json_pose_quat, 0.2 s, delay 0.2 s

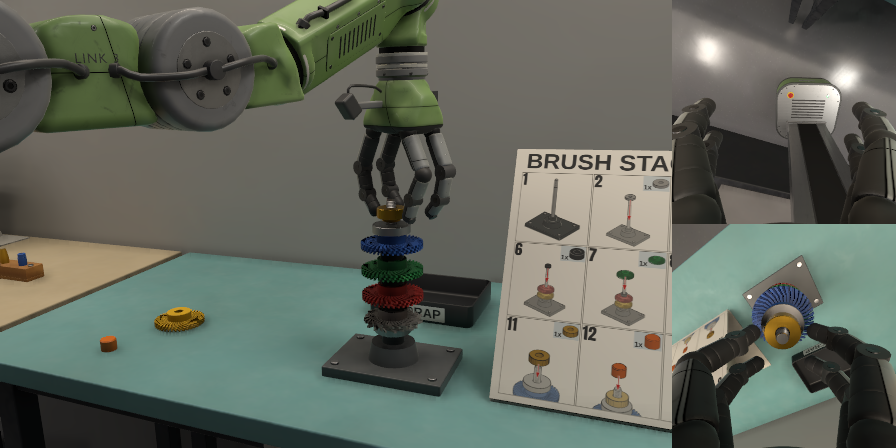R 520 -547 205, 0 0 -100, 73 68 0, 44, tips 18 -30 146, 18 30 146, -18 29 146, -18 -29 147. L 345 177 167, 0 0 -100, 0 -100 0, 126, tips 18 74 147, 18 -74 147, -18 -74 147, -18 74 147. Base. Camera -233 -551 360, 97 11 -23, 11 -99 -4
{"right": {"position": [0.520, -0.547, 0.205], "rotation": [0.002, -0.401, -0.916, -0.001], "gripper": 0.044, "thumb": [0.018, -0.030, 0.146], "index": [0.018, 0.030, 0.146], "middle": [-0.018, 0.029, 0.146], "ring": [-0.018, -0.029, 0.147]}, "left": {"position": [0.345, 0.177, 0.167], "rotation": [0.000, 1.000, 0.000, 0.002], "gripper": 0.126, "thumb": [0.018, 0.074, 0.147], "index": [0.018, -0.074, 0.147], "middle": [-0.018, -0.074, 0.147], "ring": [-0.018, 0.074, 0.147]}, "base": [0.000, 0.000, 0.000]}

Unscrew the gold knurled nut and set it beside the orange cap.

{"right": {"position": [0.504, -0.552, 0.205], "rotation": [0.002, -0.781, -0.625, -0.001], "index": [0.018, 0.031, 0.146], "ring": [-0.018, -0.029, 0.146]}, "left": {"position": [0.345, 0.177, 0.166]}}
